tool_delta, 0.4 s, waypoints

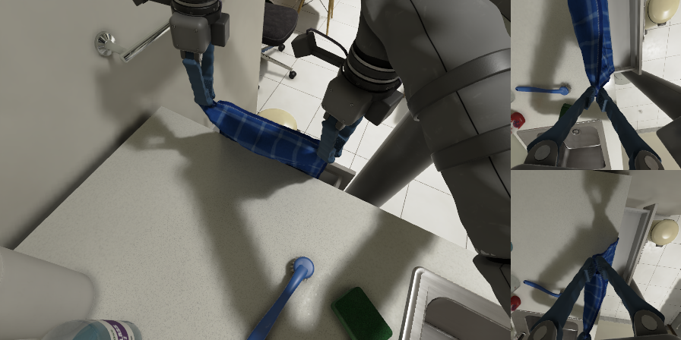R -79 358 377, -4 100 -5, 19 6 98, 2. L 146 356 255, 1 100 1, 74 -1 67, 2. Camera 1471, 4 86 51, 100 -5 0

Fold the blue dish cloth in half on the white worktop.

R525417529503503499502 L470416523501500501503
